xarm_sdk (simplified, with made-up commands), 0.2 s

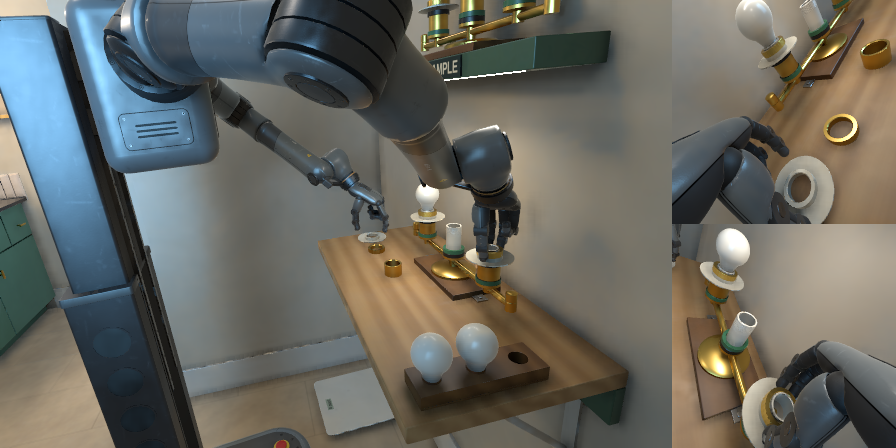R 576 -231 125, 0 0 -100, 84 54 0, 42, tips 17 17 124, 26 76 125, 6 75 125, -13 40 66. L 522 219 38, 1 0 -100, -80 60 -1, 47, tips 17 -3 123, 27 -90 124, 6 -44 74, -13 -40 66. Base. Camera 124 -769 421, 27 91 -33, 95 -31 -9
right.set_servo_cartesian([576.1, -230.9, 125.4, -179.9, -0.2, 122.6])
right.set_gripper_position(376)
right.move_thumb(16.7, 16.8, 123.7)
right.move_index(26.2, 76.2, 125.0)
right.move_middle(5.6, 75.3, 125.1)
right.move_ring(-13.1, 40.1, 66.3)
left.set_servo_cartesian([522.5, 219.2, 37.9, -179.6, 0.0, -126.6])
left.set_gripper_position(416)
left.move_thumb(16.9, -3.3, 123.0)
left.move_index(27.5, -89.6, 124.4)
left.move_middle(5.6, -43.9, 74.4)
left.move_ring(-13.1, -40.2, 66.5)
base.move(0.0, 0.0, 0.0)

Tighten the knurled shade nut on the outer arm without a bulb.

right.set_servo_cartesian([576.4, -230.7, 124.9, -179.7, -0.3, 117.4])
right.set_gripper_position(238)
right.move_thumb(16.7, 14.7, 123.7)
right.move_index(25.7, 72.7, 125.0)
right.move_middle(5.6, 71.6, 124.7)
right.move_ring(-13.2, 40.1, 66.4)
left.set_servo_cartesian([522.5, 219.3, 37.9, -179.6, 0.0, -126.7])
left.move_thumb(17.0, -3.2, 123.0)
left.move_index(26.8, -89.1, 123.7)
left.move_middle(5.6, -43.9, 74.3)
left.move_ring(-13.3, -40.3, 66.2)
